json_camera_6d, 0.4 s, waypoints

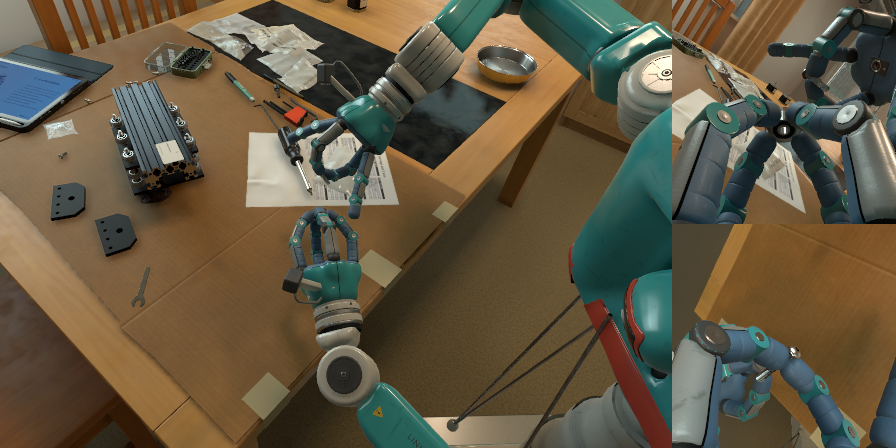R -24 -69 641, -69 70 20, 52 27 81, 0, tips 0 -6 111, 87 0 115, 0 7 111, -88 0 116. L -25 -7 632, -19 -89 41, 22 -45 -87, 15, tips 0 11 122, 12 0 123, 0 -16 122, -16 0 122. Camera 602, 7 -67 -74
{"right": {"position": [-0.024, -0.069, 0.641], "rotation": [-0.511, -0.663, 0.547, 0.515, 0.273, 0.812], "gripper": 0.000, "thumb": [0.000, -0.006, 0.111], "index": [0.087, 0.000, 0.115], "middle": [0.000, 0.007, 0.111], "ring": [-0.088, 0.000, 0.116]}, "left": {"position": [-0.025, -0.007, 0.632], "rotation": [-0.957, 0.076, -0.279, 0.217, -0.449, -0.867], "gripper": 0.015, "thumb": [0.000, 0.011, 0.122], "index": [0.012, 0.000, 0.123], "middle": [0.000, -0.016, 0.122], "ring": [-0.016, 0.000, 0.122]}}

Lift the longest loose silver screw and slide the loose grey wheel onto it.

{"right": {"position": [-0.024, -0.069, 0.641], "rotation": [-0.511, -0.663, 0.547, 0.516, 0.272, 0.812], "gripper": 0.000, "thumb": [0.000, -0.003, 0.108], "index": [0.086, 0.000, 0.116], "middle": [0.000, 0.002, 0.107], "ring": [-0.091, 0.000, 0.113]}, "left": {"position": [-0.006, -0.034, 0.625], "rotation": [-0.957, 0.076, -0.280, 0.219, -0.445, -0.869], "gripper": 0.001, "thumb": [0.001, 0.004, 0.119], "index": [0.001, -0.002, 0.117], "middle": [0.005, -0.002, 0.115], "ring": [-0.003, -0.003, 0.116]}}
